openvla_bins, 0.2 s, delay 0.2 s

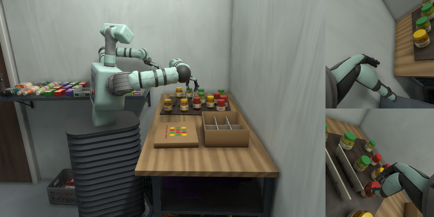R 192 -119 1679, 9 95 30, 99 -12 12, 22, tips 13 22 105, 17 56 105, 4 57 105. L -60 -267 2046, 4 95 31, -82 21 -54, 81, tips 13 10 103, 18 -89 104, 3 -90 105. Base. Camera 546, -4 -95 -31

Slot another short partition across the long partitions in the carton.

121 124 158 130 151 136 70 128 128 128 128 128 128 128 128 128 128 128 128 128 128 128 255 128 128 128 128 128 128 128 128 128 128 128 128
